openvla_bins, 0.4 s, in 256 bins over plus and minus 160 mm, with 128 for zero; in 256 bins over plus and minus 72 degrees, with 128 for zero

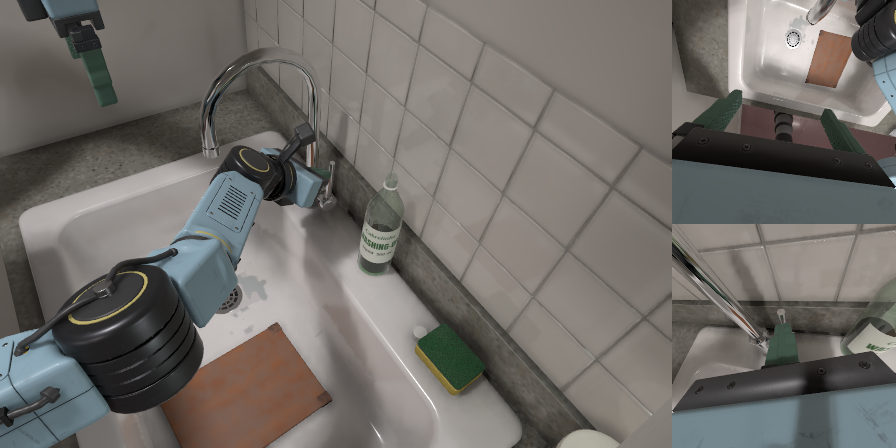R -24 -85 825, 51 -11 85, 76 52 -39, 0. L -306 -192 584, -7 65 76, 56 65 -51, 110. Camera 709, 7 -65 -76

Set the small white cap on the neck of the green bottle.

111 170 101 127 137 137 74 128 128 128 132 86 79 255
